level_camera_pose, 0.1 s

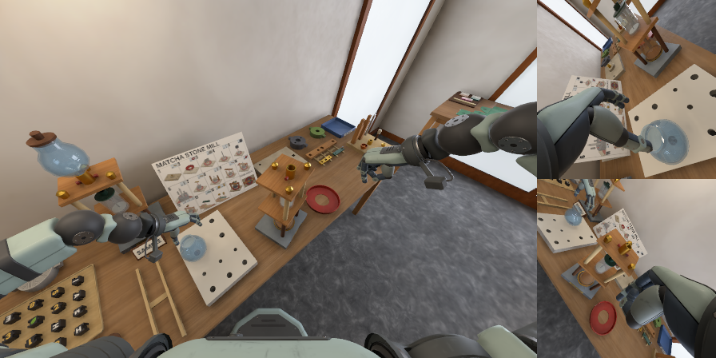R 259 360 313, 0 100 0, -79 0 62, 0, tips 17 37 68, 15 40 104, 5 36 63, -9 34 55. L -266 561 257, 0 100 -1, -59 0 -81, 73, tips 12 3 105, 20 -82 106, 5 -82 105, -8 -34 55. Base. Head 0 49. Camera 780, 0 75 66, 100 0 0
R565590328500600500421500562000t500500500i500500500m500500500r500500500 L434640314500600499441500419073t500500500i500500500m500500500r500500500 B500500500 E500500

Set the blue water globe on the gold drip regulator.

Ri500499500 L429647314500600500442500418073m500501500r500500499
